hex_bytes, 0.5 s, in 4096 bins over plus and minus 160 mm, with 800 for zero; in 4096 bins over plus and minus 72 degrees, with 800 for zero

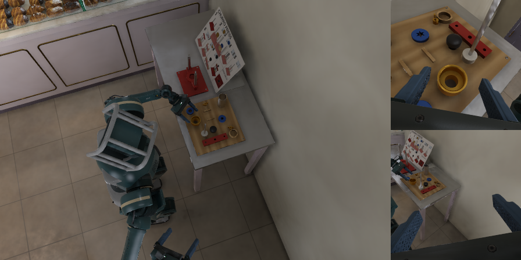R -37 1274 73, 51 40 76, 84 -43 -34, 110. L -5 1735 765, 67 61 -42, -53 1 -85, 76. Base. Camera 1819, 1 93 36, 100 -1 0

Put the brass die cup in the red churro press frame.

8008008008008008000007CB7EF8708008008004F2800800800
